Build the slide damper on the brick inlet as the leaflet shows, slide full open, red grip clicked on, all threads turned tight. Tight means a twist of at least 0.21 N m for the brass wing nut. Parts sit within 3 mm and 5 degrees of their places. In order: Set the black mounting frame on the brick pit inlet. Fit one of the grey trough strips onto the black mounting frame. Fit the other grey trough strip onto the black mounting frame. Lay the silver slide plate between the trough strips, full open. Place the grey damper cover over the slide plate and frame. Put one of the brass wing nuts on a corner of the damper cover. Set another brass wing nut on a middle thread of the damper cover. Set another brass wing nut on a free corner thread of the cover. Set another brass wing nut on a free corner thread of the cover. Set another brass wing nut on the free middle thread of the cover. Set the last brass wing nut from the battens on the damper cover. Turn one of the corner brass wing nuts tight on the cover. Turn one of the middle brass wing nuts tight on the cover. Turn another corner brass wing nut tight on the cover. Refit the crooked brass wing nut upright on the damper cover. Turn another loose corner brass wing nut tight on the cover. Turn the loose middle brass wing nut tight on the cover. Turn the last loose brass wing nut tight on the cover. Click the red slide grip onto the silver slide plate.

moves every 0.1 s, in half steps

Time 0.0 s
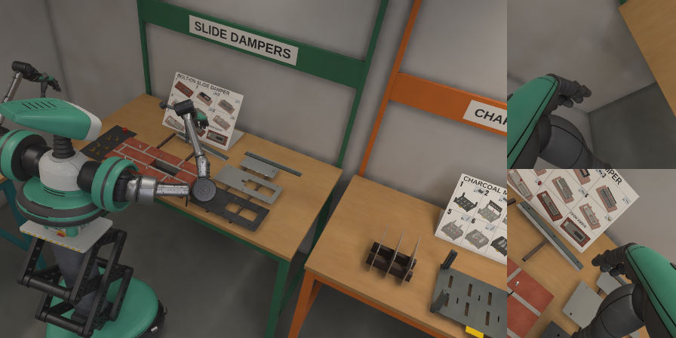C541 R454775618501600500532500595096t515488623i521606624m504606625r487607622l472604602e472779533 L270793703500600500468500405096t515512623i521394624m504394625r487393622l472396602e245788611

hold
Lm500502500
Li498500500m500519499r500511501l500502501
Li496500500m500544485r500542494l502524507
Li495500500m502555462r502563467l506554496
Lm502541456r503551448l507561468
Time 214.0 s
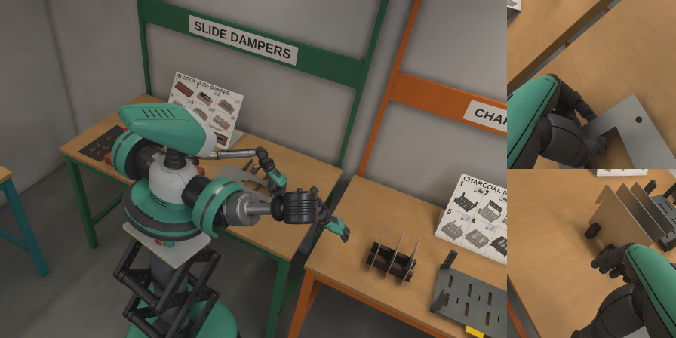C541 R598818523498599513600501507096t515492624i521602625m504603625r487603621l473598605e547715457 L551847603500600499413500548007t515470624i516438626m507457573r490460565l479461559e450793600

Lm500500497r500500497
Lm500500497r500500497l501499497
Li501508498m500500497r500500497
Lm500500497r500500497l500500498
Lm500500497r500500497l500500498
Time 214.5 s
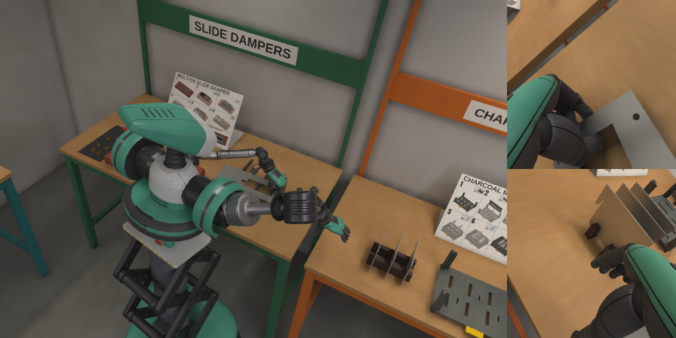C541 R598818523498599513600501507096t515492624i521602625m504603625r487603621l473598605e547715457 L551848604500600500412500548000t515464623i516444624m507456569r490460561l479460555e450793600

hold
L501496498t501491498i501507498m500500497r500499497l500499498
hold
Lt501490497m500500497l500499498
hold
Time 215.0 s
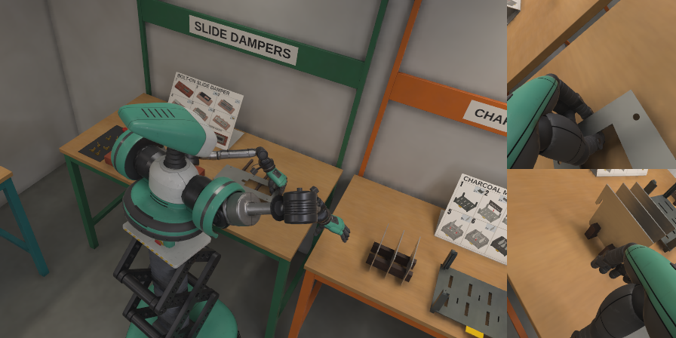C541 R598818523498599512600501507096t515492624i521602625m504603625r487603621l473598605e547715457 L551847603500600500413500548000t515464623i516444624m507456564r491459557l479459552e450793600

Li501508498m500499498r499499499l500499499
hold
L500494500t502489496i502510496r499498499
L500486500498500495500i502511496
L497472501495500490500
L492458504491500482500t501488496i501509497
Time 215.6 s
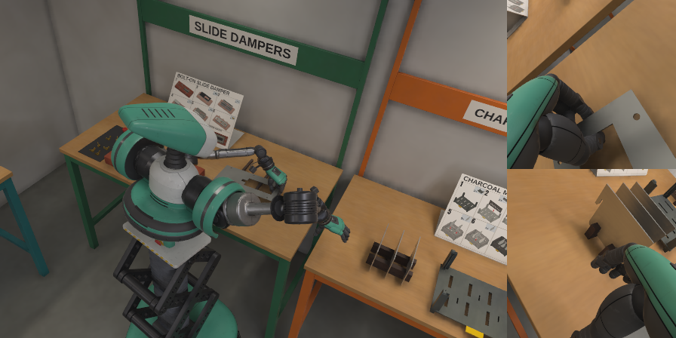C541 R598818523498599513600501507096t515492624i521602625m504603625r487603621l473598605e547715457 L551843603505600497413506548000t516464623i517445624m507455563r490457556l478459551e448794601

L487440506487500476500
L482424509485500471500e447516526
L476414513483500471500e445514525
L471410515481500470500e447516520
L468412519481500468500e449518512
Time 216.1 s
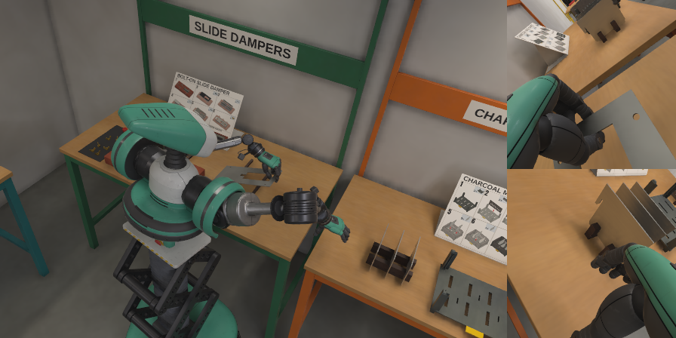C541 R598818523498599513600501507096t515492624i521602625m504603625r487603621l473598605e547715457 L546823606531593483418536545000t516463623i516444624m507455563r490457556l478459551e435799607

L463414521481500468500e449518508
L459418522481500468500e452518505
L454422524483500471500
L450426527483500471500
L445428532483500471500
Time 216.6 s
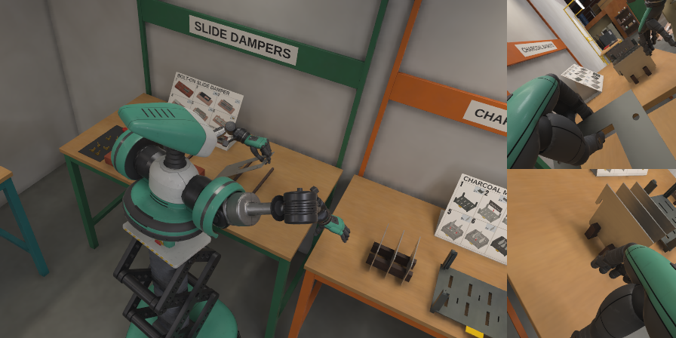C541 R598818523498599513600501507096t515492624i521602625m504603625r487603621l473598605e547715457 L536801612556577470432564537000t516463623i516445624m507455563r490457556l478459551e421804608

L440430534483502471500
L432430538485502476500
L427436540488500479500
L424442543488500481500
L419448544488502481500
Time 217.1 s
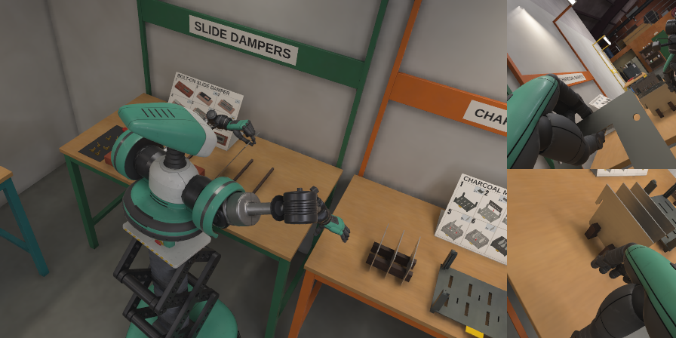C541 R598818523498599513600501507096t515492624i521602625m504603625r487603621l473598605e547715457 L517784622571559461448581528000t516463623i517446624m507455563r490457556l478459551e410807607

L417454545489502482500
L414462546489500482500
L413468548488500481500t502488496i501506498e461504495
L412476548488500481500
L413482548488502479500i500503499
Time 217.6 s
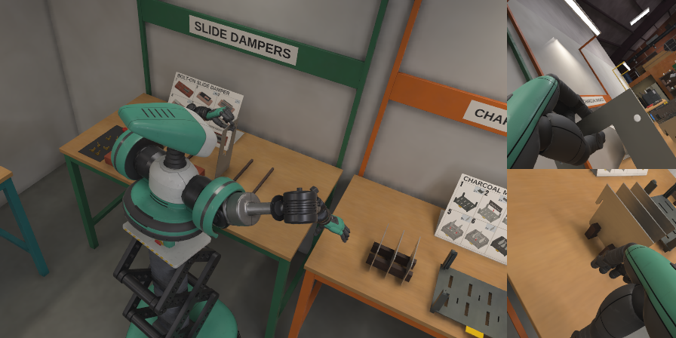C541 R598818523498599512600501507096t515492624i521602625m504603625r487603621l473598605e547715457 L494775635580542457463591520000t516464623i517449623m507455563r490457556l478459551e400809605

L427488540490502480500t501487495
L450492527491502484500
L472494514493500491500
L490496505497500497500t501488496
hold
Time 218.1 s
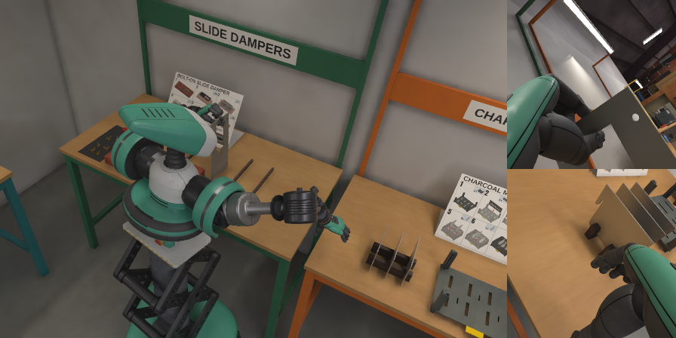C541 R598818523498599512600501507096t515492624i521602625m504603625r487603621l473598605e547715457 L485774640584530454473595514000t517462623i517449623m507455563r490457556l478459551e398811602

hold
hold
hold
hold
L499498497
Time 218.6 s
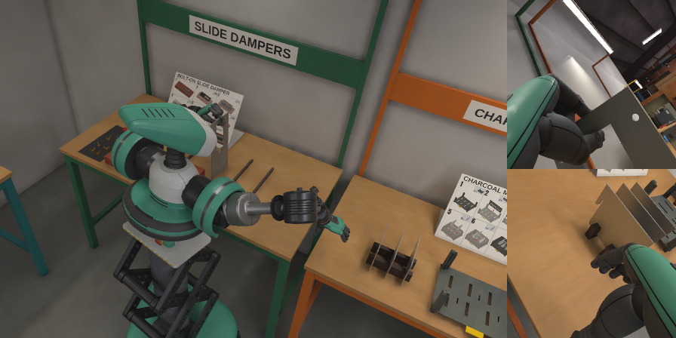C541 R598818523498599512600501507096t515492624i521602625m504603625r487603621l473598605e547715457 L485774640583531454473595515000t517462623i517449623m507455563r490457556l478459551e399810603

Lt500491497i501506497
hold
L498498499i501505498
L498496499
hold
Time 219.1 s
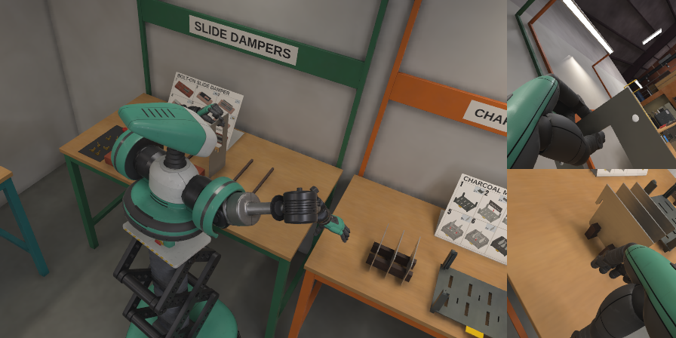C541 R598818523498599512600501507096t515492624i521602625m504603625r487603621l473598605e547715457 L485774640583531454473595514000t516463623i518451622m507455563r490457556l478459551e399811602

L498492499
L499488497
L499482497
L501474498
L500466500
